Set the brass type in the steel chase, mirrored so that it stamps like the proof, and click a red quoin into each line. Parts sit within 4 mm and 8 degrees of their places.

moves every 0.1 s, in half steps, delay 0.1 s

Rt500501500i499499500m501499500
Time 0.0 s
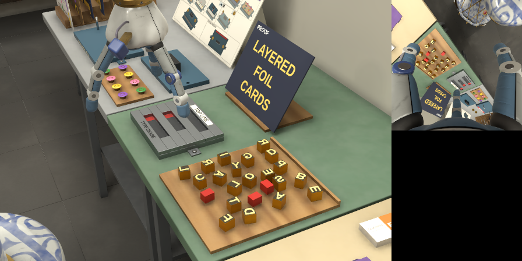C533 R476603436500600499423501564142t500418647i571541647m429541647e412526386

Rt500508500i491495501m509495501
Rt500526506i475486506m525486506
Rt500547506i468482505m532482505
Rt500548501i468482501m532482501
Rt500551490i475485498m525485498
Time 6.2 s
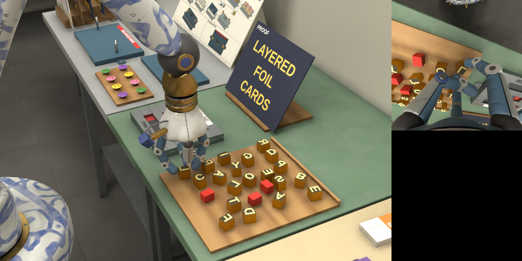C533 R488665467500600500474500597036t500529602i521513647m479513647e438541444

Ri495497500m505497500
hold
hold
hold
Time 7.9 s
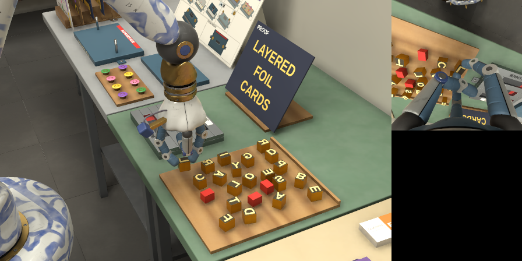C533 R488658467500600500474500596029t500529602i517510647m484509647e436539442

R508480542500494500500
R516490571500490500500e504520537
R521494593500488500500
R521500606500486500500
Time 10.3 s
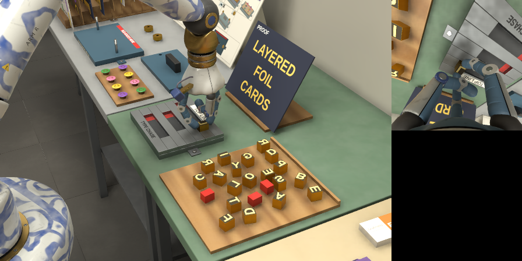C533 R498664507500600500457500590029t500529603i518510647m484510647e444558463

hold
Ri504502500m494503500
Ri507504500m494503499
Rm494503499
Rm496502500
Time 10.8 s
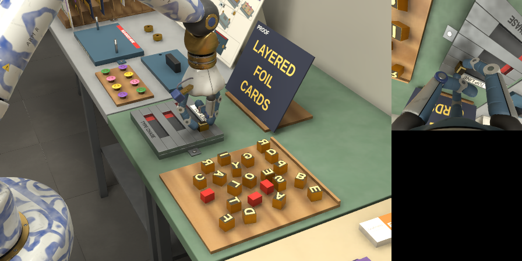C533 R498664507500600500457500590033t500529602i520511647m481511646e444558463

Ri499500500m499501501
Rm501500501
hold
R500500500
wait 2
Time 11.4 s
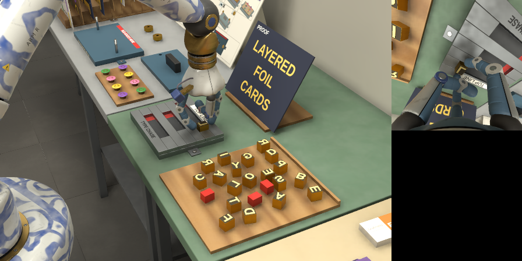C533 R498664507500600500457500590037t500529602i522513647m479513647e444558463

R500488500
R499476498
R501470493500506500500
R502470484500512500500
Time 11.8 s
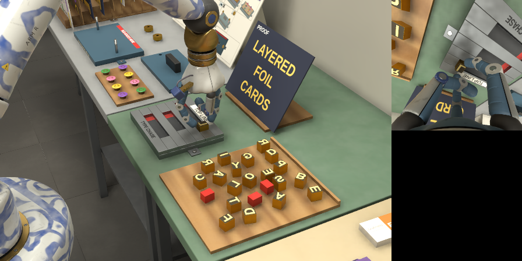C533 R498662507500600500457500590036t500529602i522513647m479513647e444557462

R505476470500520500500
R506486452500530500500e488480486
R510492425501550502500
R513496404499566503500
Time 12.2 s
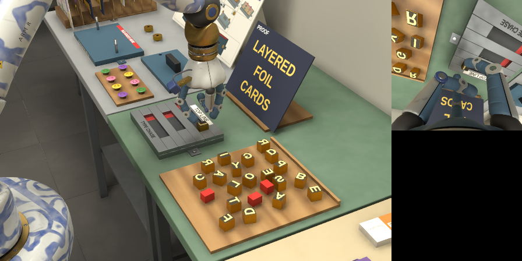C533 R499657500501600500471500596036t500529602i522513647m479513647e441552459

R516498392498572501500
R516504392498572501500
R514508397500568500500
R512512409498562501500
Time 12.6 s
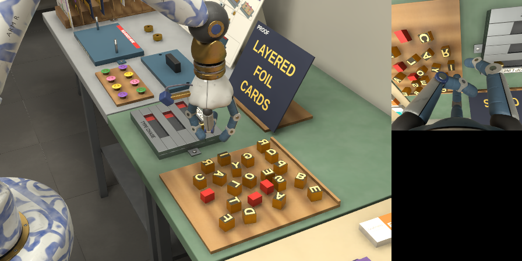C533 R502657478500600500523500597036t500529602i522513647m479513647e440547452

R510512433498544501500
R506510461498526501500
R503506481500512500500
R500502496500504500500
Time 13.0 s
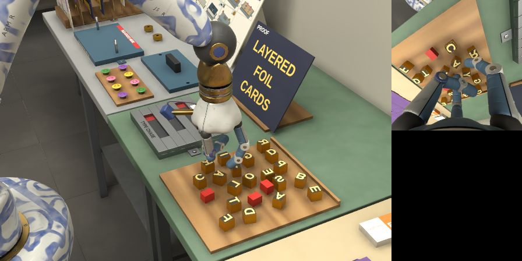C533 R504659463500600500555500584036t500529603i522513647m479513647e442545449

hold
hold
R499508498
R498516496
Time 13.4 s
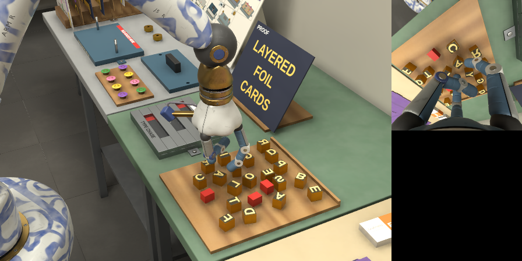C533 R504660463500600500556500583036t500529602i522513647m479513647e442545449

R498520496
R499520498
R500516500
R500510500
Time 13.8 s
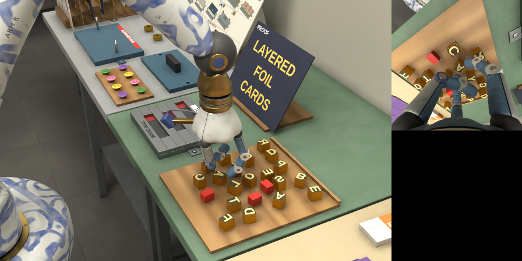C533 R503664462500600500556500583036t500528603i522513647m479513647e443547449

hold
hold
R500500500
hold
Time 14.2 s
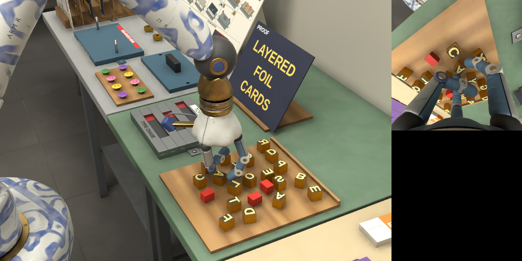C533 R503665462500600500556500583036t500529602i522513647m479513647e444547450

Ri495497500m505497500
hold
hold
hold
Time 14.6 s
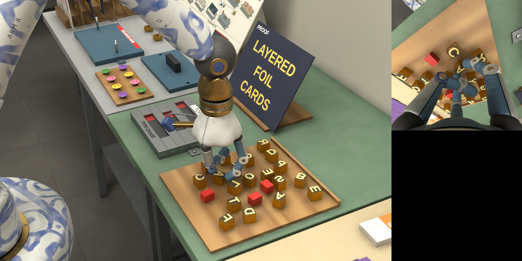C533 R503665462500600500556500583031t500529602i519511647m482511647e444547450

Ri497498500m503498500
Ri495498499m504497499
Ri494497499m505497499
Ri493498498m505498498
Ri492499497m506500497
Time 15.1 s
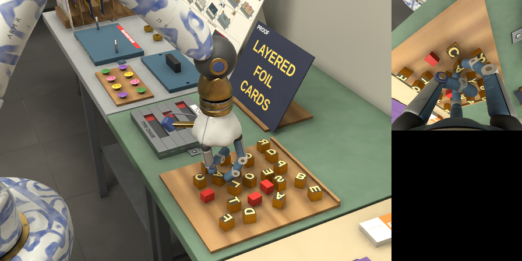C533 R503665462500600500556500583029t500529603i517509647m483508647e444547450

Ri492500497m506502497
hold
hold
hold
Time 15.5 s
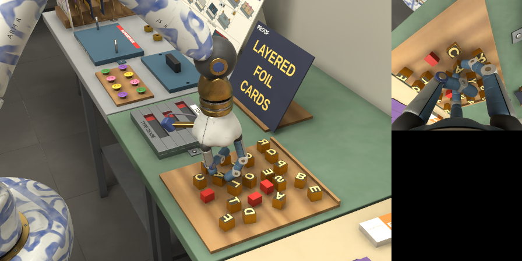C533 R503665462500600500556500583029t500529602i516509647m482510647e444547450

R500484500
R500468500e482488499
R498460501500498500500
R499460507500494500500
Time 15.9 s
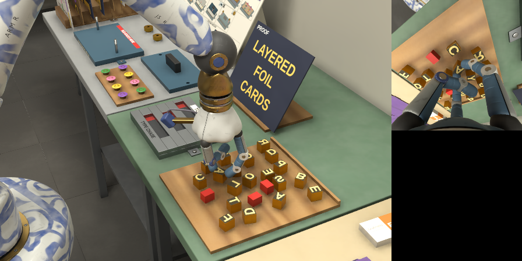C533 R504662462500600500556500583029t500528603i516509647m482511647e442546449

R496470528500484500500
R491480553500470500500
R484488588500448500500
R480494614500432500500
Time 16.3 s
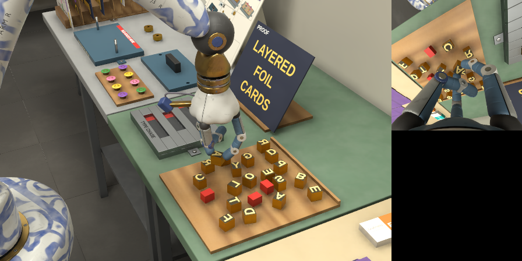C533 R502655468500600500545500589029t500529602i516509647m482511647e439544449

R478498626499426498500
R478502628500424500500
R479508619502428499500
R482512604502438499500
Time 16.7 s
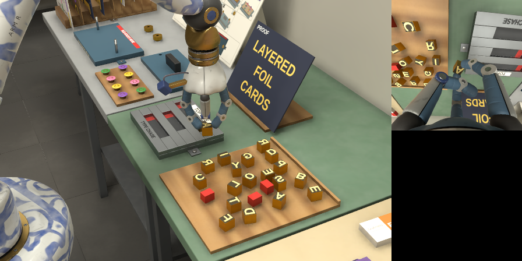C533 R498655494500600499493501600029t500529602i516509647m482511647e439549457

R485512575502456499500
R491510547502472499500
R496506521503486501500
hold
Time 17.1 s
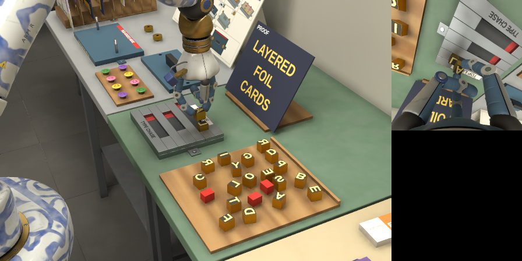C533 R495657512500600499458501591029t500529602i516509647m482511647e441556463

R500500500
hold
R500498500500502500500
R500500500497508499500
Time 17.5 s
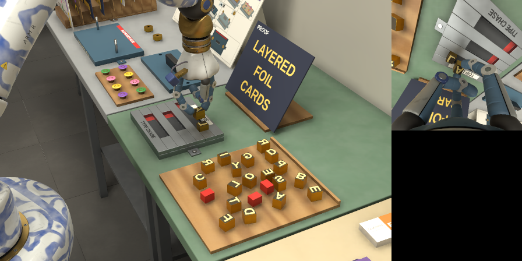C533 R495658513500600500457500590029t500529602i516509647m482511647e442557464

R498502501495514498500
R498506501
R499508498500504500500
R501514497
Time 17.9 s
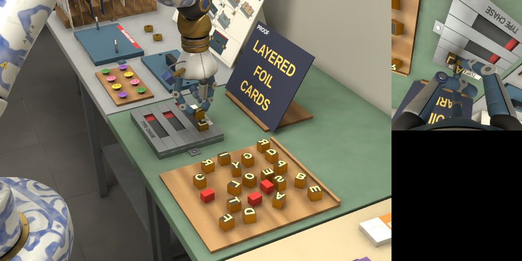C533 R495658513501600498463502593029t500529603i516509647m482511647e441558465

R501520497
R501520497
R502516495
R501512497e497508510
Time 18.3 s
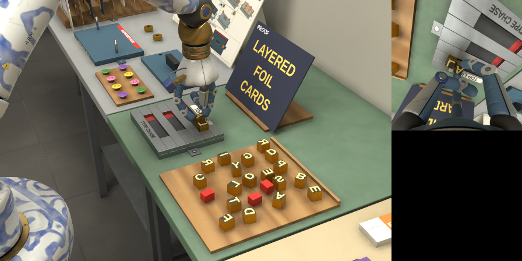C533 R495662512500600498463502593029t500529602i516509647m482511647e442559466

R502510499e497506508
hold
hold
Ri506504500m496502500
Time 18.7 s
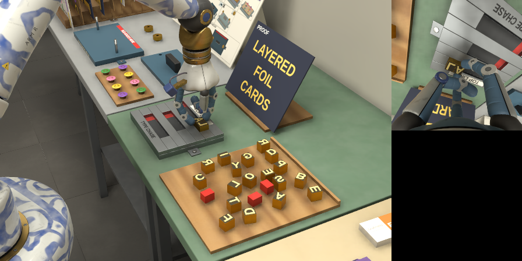C533 R495664512500600498463502593029t500528603i516509647m482511647e442560467

Ri506503499m493503500
Ri506503499
Ri504502500m496502500
Ri501501500m501500500
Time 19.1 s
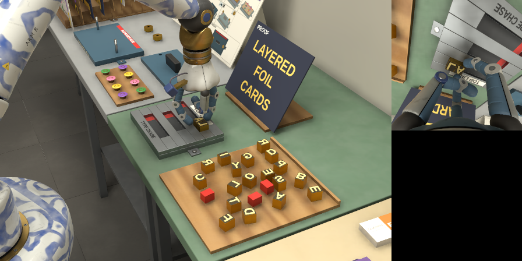C533 R495664512500600498463502593037t500529602i521512646m477513646e442560467

R500500500i499500501m502499500
hold
Rm501499500
hold
hold
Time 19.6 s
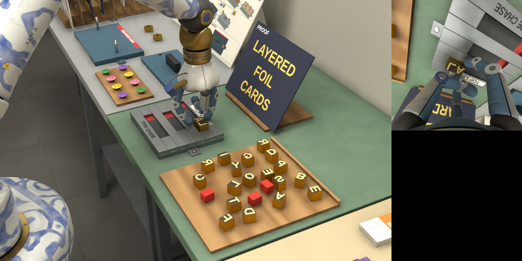C533 R495664512500600498463502593036t500529602i522512647m478513646e442560467

R500488500
R499476498
R500470496500506500500
R503472490500512500500
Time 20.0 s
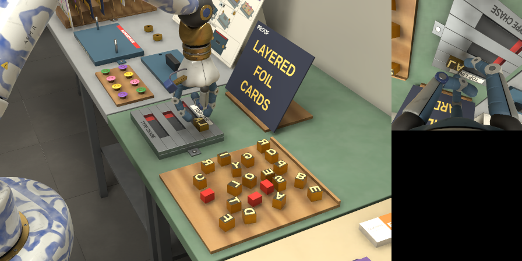C533 R495661512500600498464502593036t500528603i522512647m478513646e441559466

R508478482500522500500
R509484470498536501500
R516492455498556501500
R522496442500574500500
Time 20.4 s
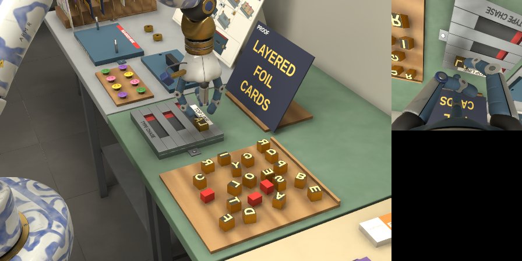C533 R497657505500600498491502600036t500529602i521512647m478513646e440555463

R525496434499584498500
R526498431499584498500
R524500432500582500500
R524500432500584500500e498494496
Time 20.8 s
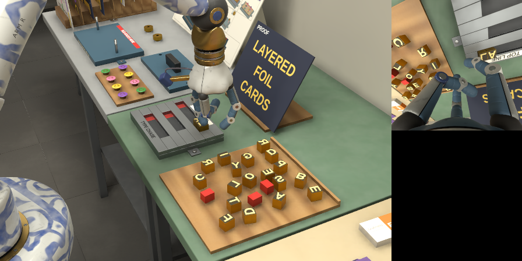C533 R502656492500600498545502589036t500529603i521512647m478513646e440553461

R525502434500584500500e499498498
R524504436500580500500e503500497
R524508436500576500500e507502497
R520510444502568499500e508504499
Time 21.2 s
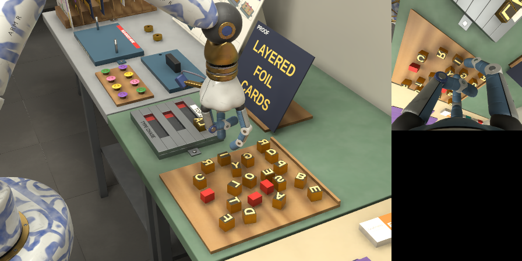C533 R507657478499600499588501547036t500529602i521512647m478513646e440552459

R516512459499552498500e507506501
R509510475499532498500e505506502
R504506490500514500500
hold
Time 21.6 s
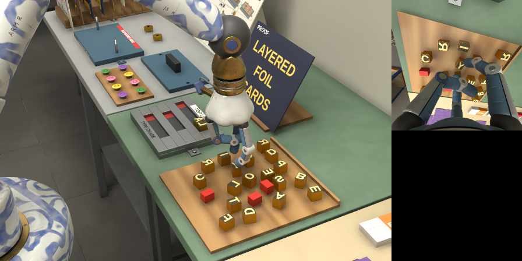C533 R510659470500600500599500514036t500529602i521512647m478513646e442553459

R500500500
hold
R500500500
R500508500
R499516498
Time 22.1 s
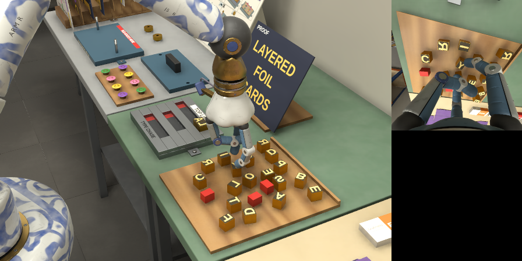C533 R510660470500600500599500514036t500528603i521512647m478513646e442553459

R499520498
R500520500
R502516499
R502510499
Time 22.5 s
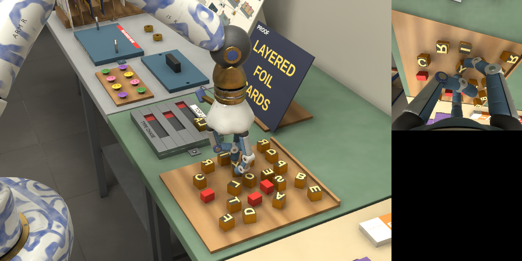C533 R510664470500600500599500514036t500529602i521512647m478513646e443555460

hold
hold
hold
Ri495497500m505497500
hold
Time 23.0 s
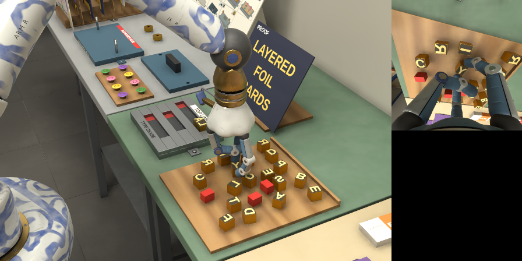C533 R510665470500600500599500514036t500529602i521512647m478513646e444555461

hold
hold
Ri497499499m503498500
Ri496499498m504498500
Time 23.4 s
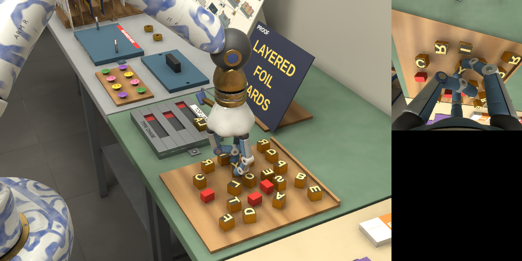C533 R510665470500600500599500514030t500529603i518510647m482510647e444555461

Ri494499498m506498500
Ri494499497m506498498
Ri493499497m507499497
Rm506500497
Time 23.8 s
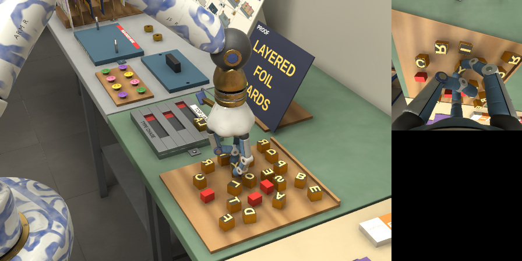C533 R510665470500600500599500514029t500529602i517509647m483509648e444555461

hold
hold
R500484500
R498468501
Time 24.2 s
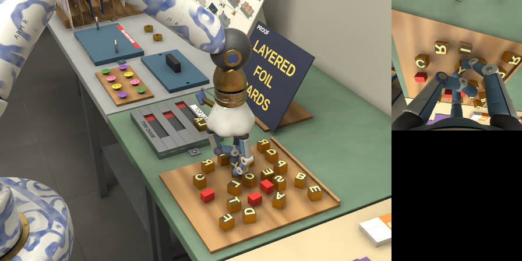C533 R510665470500600500599500514029t500528603i517509646m483509647e444555461

R498460501
R498460505500504500500
R493470520500516500500
R484480541500530500500
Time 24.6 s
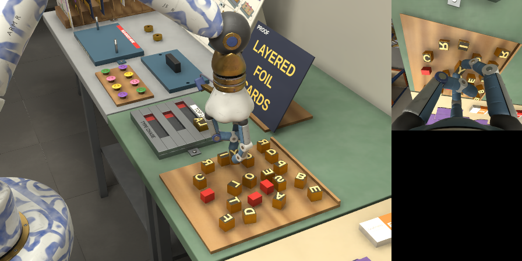C533 R510657471500600500599500512029t500529602i517509646m483509647e441552459

R474488569500550500500
R465494590498564501500
R461498600498572501500
R461500600501574502500e459536553
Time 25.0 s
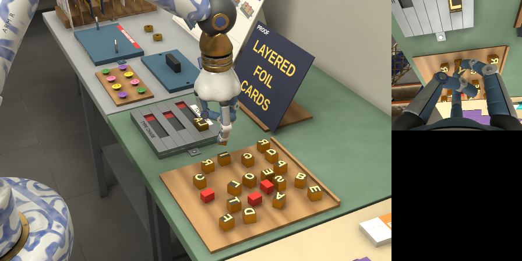C533 R504654487500600499596500472029t500529603i517509646m483509647e435554465

R461500600503572501500
R462504598500572500500
R464508592500568500500
R469510582500562500500
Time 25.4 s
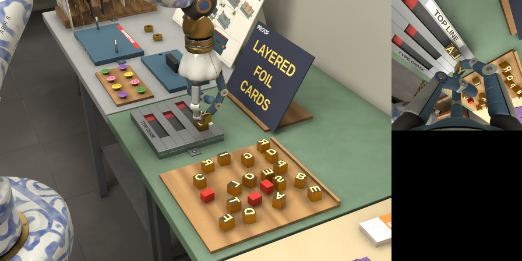C533 R496655508500600499568499427029t500529602i517509646m483509647e427563476

R477510559500546500500
R486510536502528499500
R493506516503512501500
R498502505
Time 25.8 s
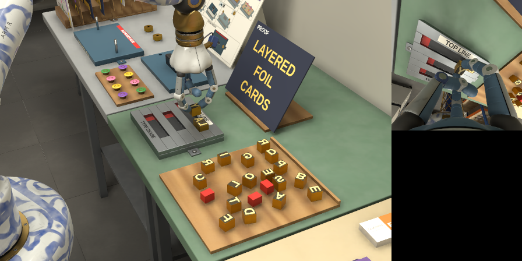C533 R491658520500600499544499410029t500529602i517509646m483509647e423570482

hold
hold
hold
hold
R501498497500502500500
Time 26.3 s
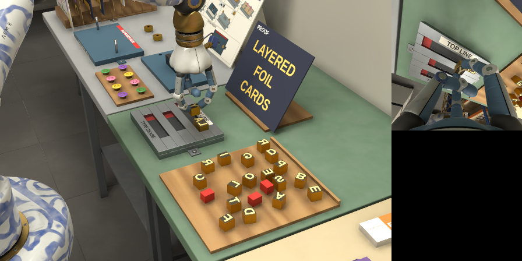C533 R491658520500600500543500410029t500529603i517509646m483509647e424570482

R503500497
R503504497498502501500
R502508499
R502514499
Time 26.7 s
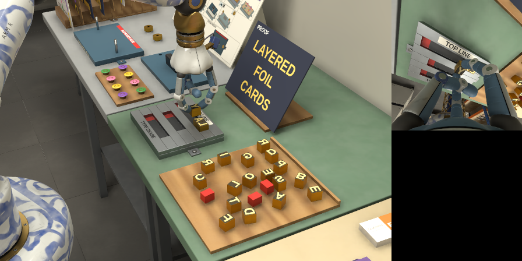C533 R491658520499600499542500409029t500529602i517509646m483509647e424570482

R501520497
R501520497
R502516499
R500512500
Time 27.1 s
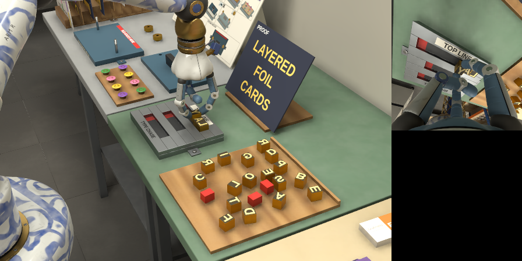C533 R492662519499600499542500409029t500528603i517509646m483509647e425572483

R500510500
hold
hold
hold
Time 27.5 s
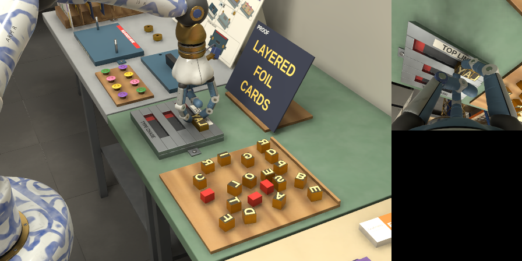C533 R492664519499600499542500409029t500529602i517509646m483509647e425573483

Ri506503500m496502500
Ri506503499m493504500
Ri506503499
Ri504503500
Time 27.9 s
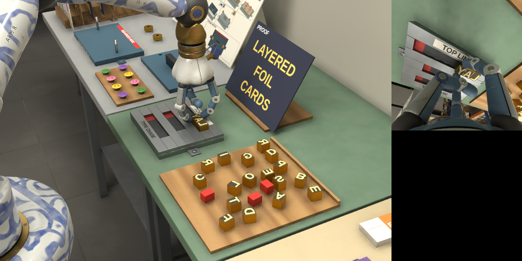C533 R492664519499600499542500409033t500529602i520511646m480511647e425573483

Ri501501501m501500500
Ri499500501
Ri498499501
hold
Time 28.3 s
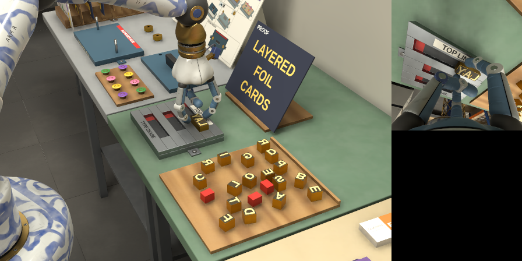C533 R492664519499600499542500409037t500529603i523513646m478512647e425573483

hold
hold
R500488500
R501476497
R504470494
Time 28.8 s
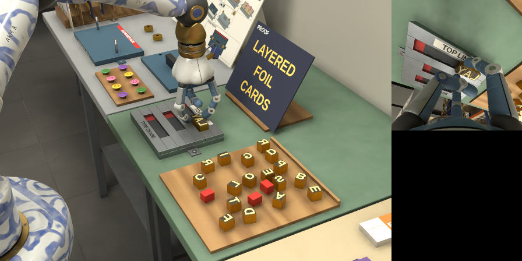C533 R492663519499600499542500409036t500529602i522512647m478512647e425573483

R510472487
R522478474500502500500e508492493
R535484460500504500500e516494491
R553492440500504500500e531492485
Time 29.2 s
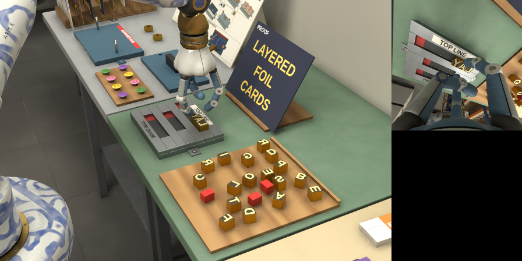C533 R494657516499600499541500409036t500528603i522512647m478512647e425570481

R571496419500506500500e546492479
R580498409500506500500e553496476
R580498409500506500500e555500476
R578498410500506500500e556502473
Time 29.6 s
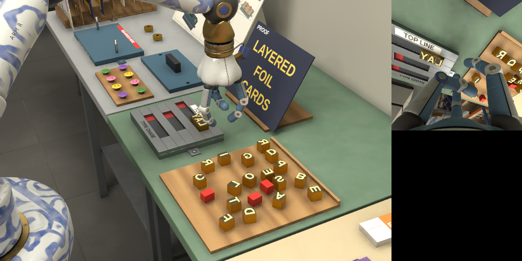C533 R508656500499600500538500407036t500529602i522512647m479512647e435568477

R578500410499506498500e560506471
R578500410499506498500e561510469
R578500410499508498500e564516465
R579502407502508499500e566520460
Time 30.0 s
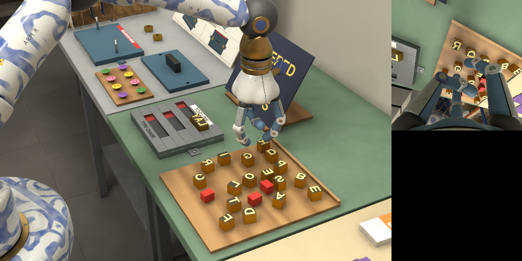C533 R525656481499600500534500406036t500529602i522512647m479512647e448570470

R578504410502506499500
R574508416499506498500
R565510426499506498500
R547512446
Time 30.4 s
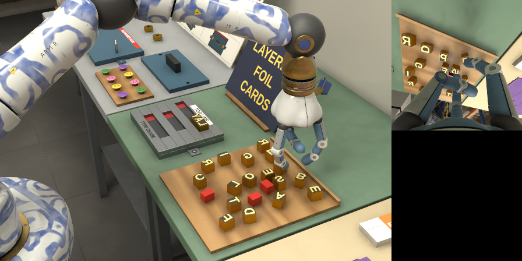C533 R541657461499600500529500404036t500529602i522512647m479512647e463575461

R528512467
R512506487
R504502494499502498500
hold
